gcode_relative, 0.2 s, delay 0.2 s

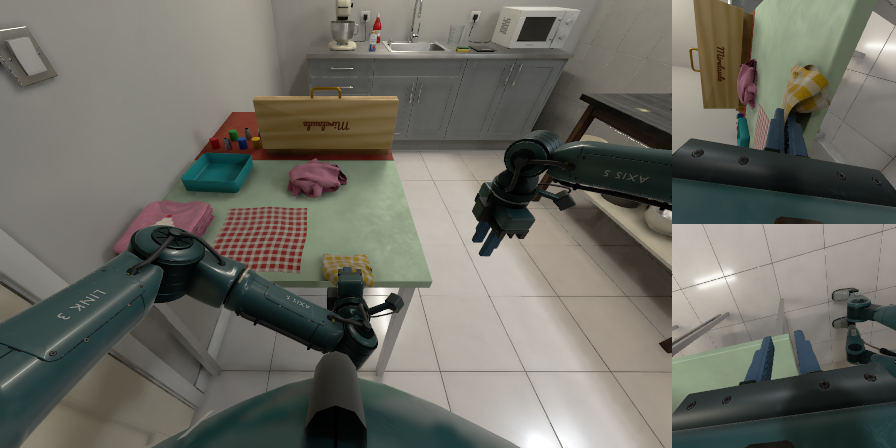R 485 -310 941, 0 0 -100, -100 1 0, 28. L 476 -27 850, 92 0 -38, -38 0 -92, 2. Base. Head 0 43. Camera 112 0 1348, 73 0 -68, 0 -100 0

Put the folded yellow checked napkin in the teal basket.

T2 G91 G1 X4.3 Y3.8 Z18.7 A0.0 B3.8 C0.0 S3.2
